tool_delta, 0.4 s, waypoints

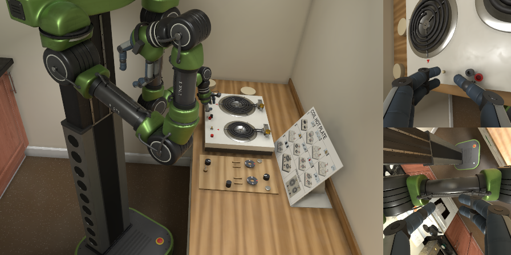R -130 452 795, -40 88 24, 75 47 -46, 40, tips 0 -29 145, 12 28 146, -12 28 146. L 175 1052 1550, 36 81 46, -15 54 -83, 22, tips 0 20 146, 12 -19 147, -12 -19 147. Base. Camera 2049, 4 62 79, 100 -6 0

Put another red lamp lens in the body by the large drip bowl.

R501500500500500500501t500500500i500500500m500500500 L502509494504516607501t500501500i500500500m500500500 B500500500
